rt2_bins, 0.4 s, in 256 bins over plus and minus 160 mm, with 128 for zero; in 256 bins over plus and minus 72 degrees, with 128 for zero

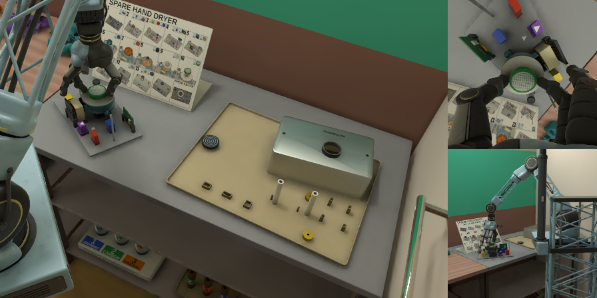R 388 532 957, -1 2 -100, -86 50 2, 57, tips 0 -40 176, 30 95 176, 0 40 178, -30 95 176. Base. Camera 196 -561 1823, 37 59 -72, 89 -44 9

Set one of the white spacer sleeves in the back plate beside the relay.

0 128 128 132 128 128 128 150 128 127 128 128 142 121 128 127 128 128 145 118 128 128 128
